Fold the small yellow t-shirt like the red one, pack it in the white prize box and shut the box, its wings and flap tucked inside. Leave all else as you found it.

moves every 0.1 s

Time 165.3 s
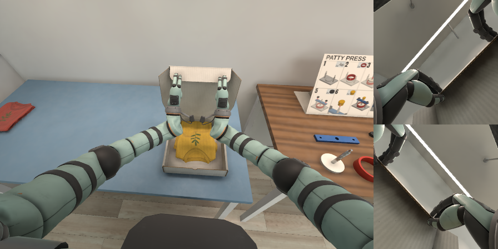C551 R535595387508489599499401489006t513534605i517551604m502554607e568595289 L492594390508487599501599513007t514468605i518450606m504447608e444596299 E505550

R502506503 L501508504
hold
Rt501510496i500497499m501493498 Lt500490496i499509497m500510496
hold
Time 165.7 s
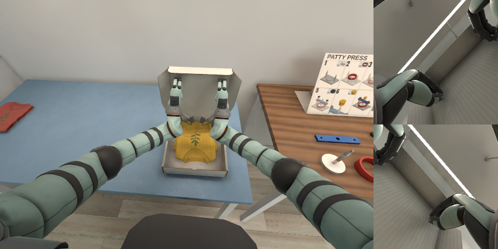C551 R535597387508490599499400490000t513539603i517548604m503543603e566595287 L492597390508489599501599511000t513464604i518457604m504460603e445596297 E505550

Rt499496502i500503502m500502503 Lt501491496i499506498
Rt499497502i500500502m500498502
Ri500499501
Ri500495500
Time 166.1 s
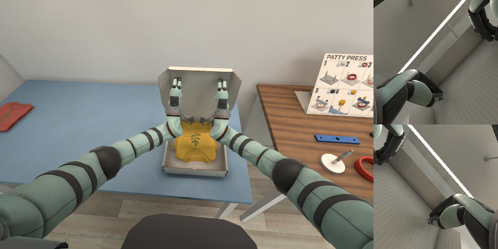C551 R535597387509490599499401490000t513537605i518549605m503543606e567596288 L492597390508489599502599511000t513463603i517456605m504459604e444596298 E505550

R500498499i500494500 L499499499t500495498i500505498m500501500
L499498499t500499500i500501499m500499501
Ri500495500 Lt500501500i501501500
Rt500504499i500498499m500499499
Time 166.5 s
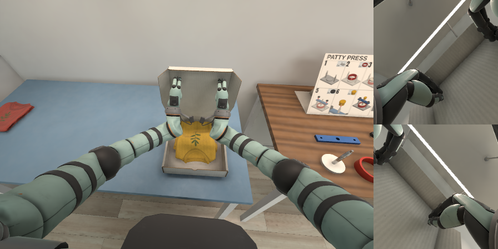C551 R535597386509490599499400490000t513536605i518545606m503542606e567596287 L492597390508489599502599510000t513465604i518456605m504459605e444596297 E505550

Rt500504499i500498499 Lt500499500
Rt500503499 Lt500498500
Rt500502499i500500499 Li499501499
Lt500497499i499502499
Ri500501499 Lm500501500
Rt500504499i500500499
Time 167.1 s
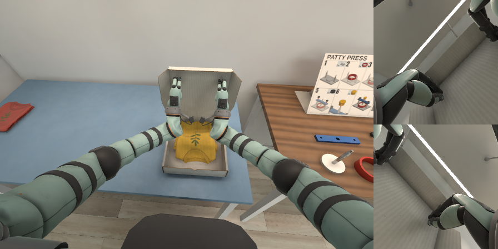C551 R535597386509490599499400490000t512535605i518543606m503541605e567596287 L492597390508489599502599511000t513465604i517456605m504459605e444596297 E505550

Ri500500499
hold
Ri500501499
Rt501503499
hold
hold
hold
Rt500504499
hold
Ri500501500
Rt500503499i500502500
Ri501502500
Ri501502500
Ri500501500
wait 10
Ri501501500
Ri501501500
Ri500501500
hold
hold
hold
hold
hold
hold
hold
hold
hold
Ri501502500
Ri501502500
Ri500502500
Ri500502500
Ri500501500
hold
hold
hold
hold
Ri500501500
hold
hold
hold
hold
hold
hold
hold
hold
Ri500502500
Ri500502500
Ri500502500
Ri500501500
hold
R500498497499500501500t500502499i500502500 L499498497499500500500t500498500m499500500
R499499493498500501500t500500499i501505500m500502500 L499499493497500499500t500501500i500500499m500498500
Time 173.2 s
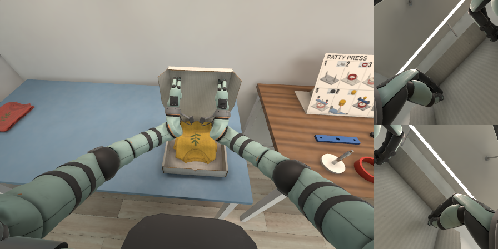C551 R535597386509491599500400491000t512535605i518543606m503541605e568596287 L492597389508491599502600509000t513465604i517456605m504459605e443596297 E505550

R498499488496500502500t500497499i500505500m500505500 L498499489495500498500t500504500i500496500m500493500
R498499484493501503500t500494500i501509501m500507501 L497499485493499498500t500505500i500495500m500492500
R500499481492501504500t500496500i500506500m500505500 L496500482491499498500t500506501i500495501
R500500480491501505500t500494500i500510500m500506500 L496500481490500497500t500506501i500495501m500494501
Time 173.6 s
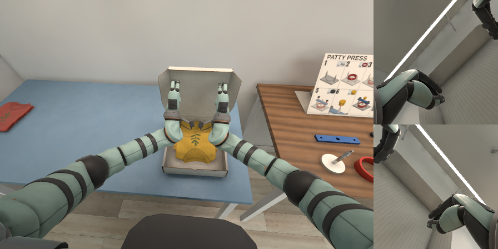C551 R534598379510503599505400503004t512530604i518546607m503548605e575600282 L490598383507503600505600496006t513470604i517451605m503451605e435600293 E505550

R500500482490500505500t501497500i500505499m500503500 L496499482490500497500t500506500i500495500m500495500
R502499484490500505500t501494500i500507498m500506500 L496499484490499497500t500505500i500495500m500495500
R504499486490501506500t501498500i500502499m500503500 L495499486489499496500
R506498488489500508500t500494500i500506500m500506500 L494498487487500495500t500504500i500496500m500496500
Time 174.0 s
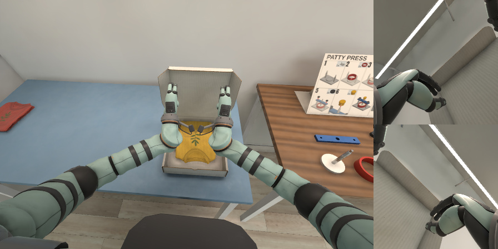C551 R535599373510520597514403519014t513526604i518553605m503553605e581604275 L489598377507520598511597479017t513475605i518446605m504446605e428604287 E505550

R508497488488499509500t500496500i500504500 L492497488486501493500t500505500i500496500m500495500
R510497488487499510500t500494500i500506500m500506500 L490497488486501492500t500505500i500495500m500495500
R511497489486499510500e511503489 L487497490485501492500t500504500e487503490
R512497489486500510500t500494500i500505500m500505500e511501490 L485497492485501493500t500505500i500495500m500496500e486501492
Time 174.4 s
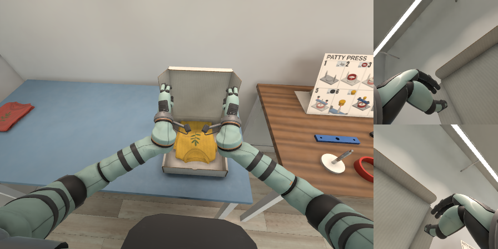C551 R540598368503541591528412539026t513520604i518559605m503559605e586606269 L484599372512541590521588457027t513480604i518441605m503441605e422607282 E505550

R513498490487500510500t500496500 L485498493485501493500m500496500e488501493
R514498492487499510500t500494500i500505500m500505500 L484498495485500492500t500505500i500495500m500495500e489500494
R513497494487499510500t500496500 L485497497485500492500t500504500
R513496495487499510500t500494500i500506500m500506500 L487497499486501493500t500505500i500495500m500495500
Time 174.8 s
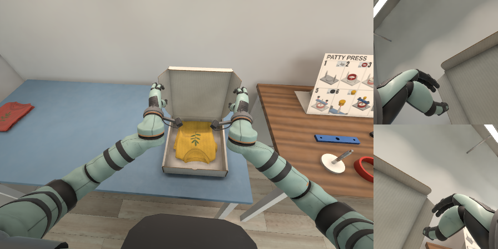C551 R545599365494559581540427556036t512515604i518564605m503564605e590606265 L477599370519559579530573439037t512485604i518436605m503436605e417607279 E505550

R513497496488498510500t500496500i500504500m500504500 L488497500487502493500t500504500
R513497497490498509500t500494500i500506500m500506500 L487497501488503492500t500506500i500495500m500495500
R513497497491498509500t500496500i500503500m500503500 L487497502489503492500t500504500
R513497498491497510500t500495500i500505500m500505500 L487497502490503492500t500506500i500495500m500495500
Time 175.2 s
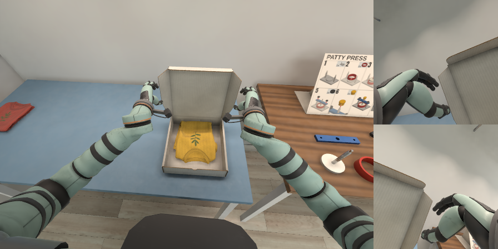C551 R550599364484568572546441566047t512510604i518569605m503569605e594605264 L473598371529568568534559427046t512490605i518431605m503431605e413605279 E505550

R514496499491497510500e515490501 L486496502490503492500t500504500
R514495499492497509500t500495500i500506500m500506500 L487496502490503492500t500506500i500494500m500494500
R512496500492497510500i500504500m500504500 L488496502490503492500t500504500i500496500m500496500
R511496501491497510500t500494500i500506500m500505500 L489495502490503492500t501505500i500494500m500494500e486487506
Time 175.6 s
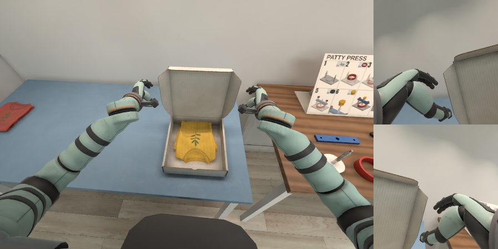C551 R556598364468573560551460576058t512505604i518575605m503575605e600601264 L467598372542573554537540416058t512496605i518425605m503425605e407601280 E505550

R509495502491497509500i500503500 L491495502490503492500t501504500
R507496502491497509500t500494500i500505500m500505500 L493496501489503492500t500506500i500495500m500495500
R505496504492496509500 L496496502490503493500i500496500m500496500
R504496508493496509500t500495500i500505500m500506500 L499495504492504493500t500505500i500495500m500495500
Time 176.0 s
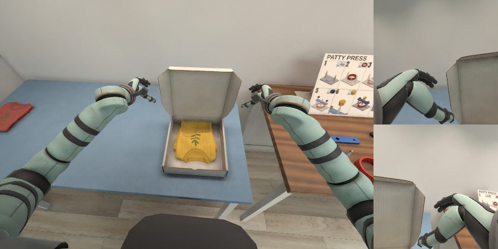C551 R558597365455575548551478583069t512498604i518580606m503580605e605597266 L465596373553575540537523410070t512502605i518419605m503420605e403596283 E505550

R502495512493496508500t500496500i500504500 L502495508492504493500t500504500i500496500m500495500
R501495515493496508500t501495500i500505500m500506500 L503495512492504493500t500505500i500495500m500495500
R500494516494496508500t501496500i500504500 L503496515492504494500t500504499i500496499m500495500
R498494515494496508500t500495499i500504499m500505500 L504496516493504494500t500504499i500496499m500495500
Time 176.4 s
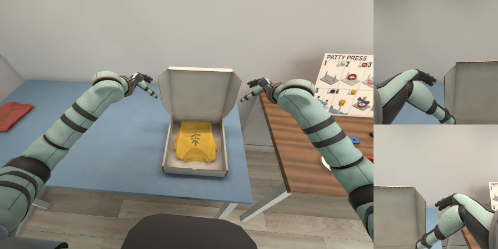C551 R558595372443573537547493588081t513493604i518586605m503586605e605591272 L467595378563573527532508406081t512508604i518414605m503414605e403591288 E505550

R494496511495497507500t500496499i500503499m500504500 L507496513494503494500t500503499i500497499m500496500
R488497507497498505500 L512496509495502496500
R483497504498499502500 L516497504498502498500
R481497503 L519498500500501499500
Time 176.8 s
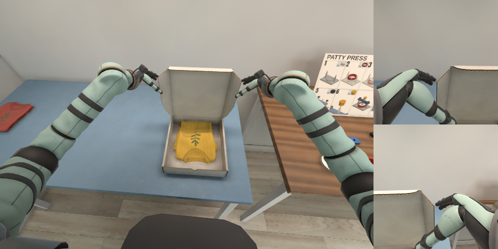C551 R552594375437571532545500589081t513489603i518588605m503589605e602589277 L473595382567571521529500404081t512510603i518411604m503411605e407588293 E505550

R485499501500500500500 L515498498
R493499500
L501498499
hold
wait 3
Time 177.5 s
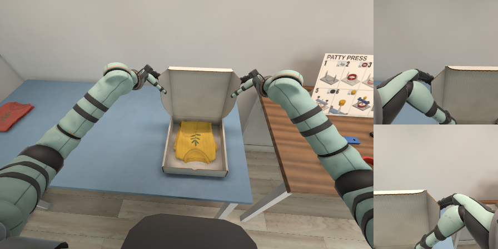C551 R549595376437571532545500589081t513489603i518588605m503589605e600589279 L476594382567571521529501404081t512510603i518411604m503411605e409589295 E505550

R500499500 L500499500
hold
L501499499
hold
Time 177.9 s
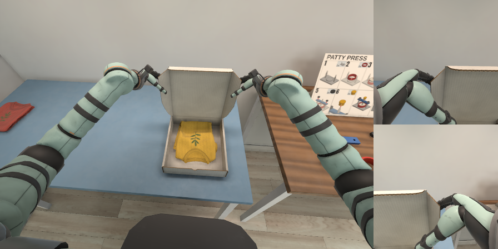C551 R549595376437571532545500589081t513489603i518588605m503589605e600589279 L476595382567571521529501404081t512510603i518411604m503411605e410589295 E505550

hold
hold
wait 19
R499499494 L500498494
R498499488 L500499489
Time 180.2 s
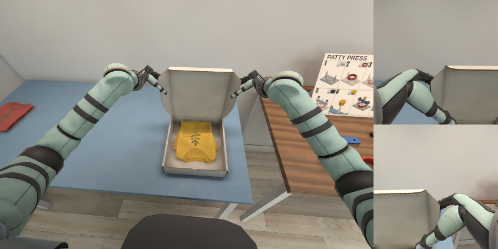C551 R549595375437571532545500589081t513489603i518588605m503589605e600590278 L476595381567571521529501404081t512510603i518411604m503411605e409589294 E505550

R497499483 L499500483
R496500478 L500500477
R495502475i500501500 L500501474
R495503473e507507485 L501503473
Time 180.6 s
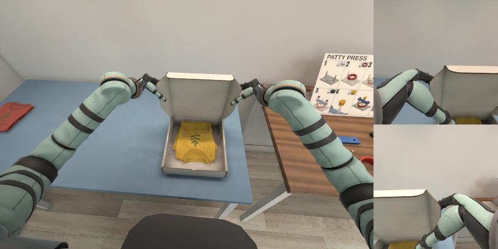C551 R547596365437571532546500589081t513489603i518589604m503589605e602593273 L476596371567571522530501405081t512510603i518411604m503411605e406592289 E505550

R494504473e507507485 L501505473
R494506474 L501506473
R494508475 L502508473
R494508475i500498501 L502509474e494507485
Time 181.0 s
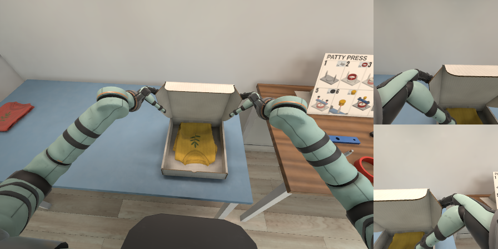C551 R545599356437571533546499589081t513489603i518591603m503589605e604597266 L476598361567571522530501405081t512510603i518409604m503411605e403596282 E505550

R493509475 L502510475i500502501e494507484
R492511476i500497501 L503510475e497509483
R492512476 L504511475i500503501e498510483
R492513476i501496502 L504513475i501504501e498510482
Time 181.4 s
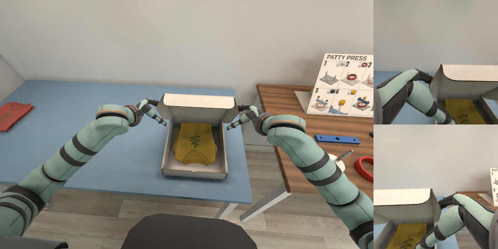C551 R542604344438571533546499589081t513489603i517592603m503589605e604601258 L477604350567571522530501405081t512510603i517408603m503410605e401600274 E505550

R492514477 L504514476i501505502
R492515479i502494502 L505514477
R491516479 L505516478i502506502
R491517479i502495502 L505517479i502507502
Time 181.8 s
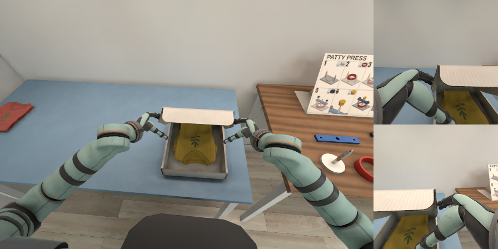C551 R539611335438571533546499589081t513489603i517589604m503589605e603606249 L478611340567571522530501405081t512510603i516409603m503410605e401605265 E505550

R492517480 L505517479i503507502
R493518481 L504518480
R494518482i503496501 L503518481i503507503
R494517483 L503516483i503508502
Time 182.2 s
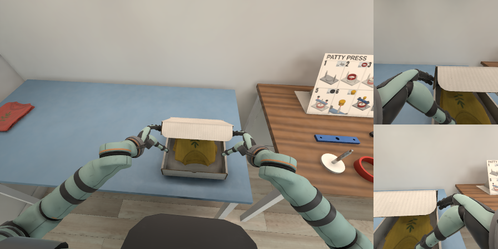C551 R537619327438571533546499589081t513489603i517590604m503589605e601609239 L479619332567571522531501405081t512510603i517408603m503410605e401608256 E505550

R495513487 L503513487
R496509492 L503509491i503510503
R497505496i503497501 L503505495i503510503
Li503511503
